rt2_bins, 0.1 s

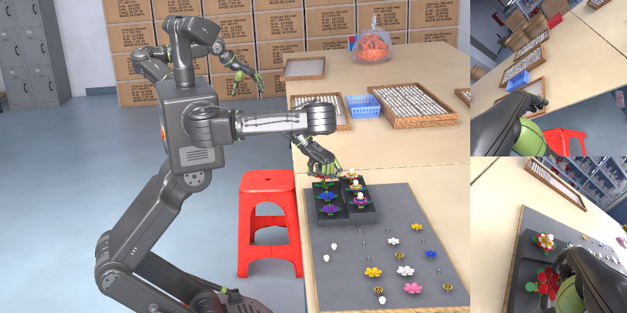R 430 -94 62, 0 0 -100, 75 -66 0, 24, tips 17 19 106, 16 73 108, 6 43 69, -10 41 61, -22 40 56. L 315 457 253, 0 0 -100, -100 0 0, 96, tips 15 12 123, 21 -106 124, 4 -106 125, -13 -107 122, -28 -104 102. Base. Camera -154 -1725 815, 17 92 -35, 97 -21 -9

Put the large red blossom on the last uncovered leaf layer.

0 128 128 126 128 128 128 199 128 128 128 128 128 128 128 128 128 128 128 128 128 128 128 128 128 128 128 128 128 0 128 128 128 128 128 128 128 128 128 128 128 128 128 128 128 128 128 128
